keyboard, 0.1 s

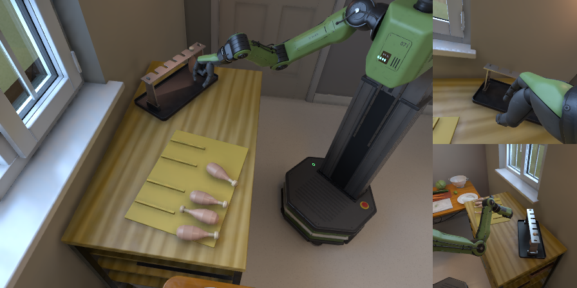R -56 730 960, -29 94 -19, -74 -10 67, 20, tips 15 22 125, 15 71 126, 6 43 74, -10 40 66. Base. Camera 913, 1 76 65, 100 -1 0

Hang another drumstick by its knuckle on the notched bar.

> d5 f4 s17 i1 q4 x1
